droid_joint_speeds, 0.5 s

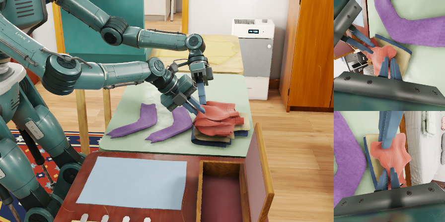R joints 59 11 -82 67 -154 48 -28, 635 10 816, 67 22 -71, 71 10 70, 8. L joints 49 7 -22 43 60 -71 4, 637 89 813, 22 -64 -74, 4 76 -64, 7. Torso joints 404. Base. Camera 763 -1235 1414, -17 89 -43, 98 18 0

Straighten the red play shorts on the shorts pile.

[0.13, 0.01, 0.05, -0.01, 0.29, 0.04, -0.20, 0.96, 0.07, 0.03, 0.08, 0.00, 0.08, -0.09, 0.02, 0.94, 0.000, 0.000, 0.000, 0.000]
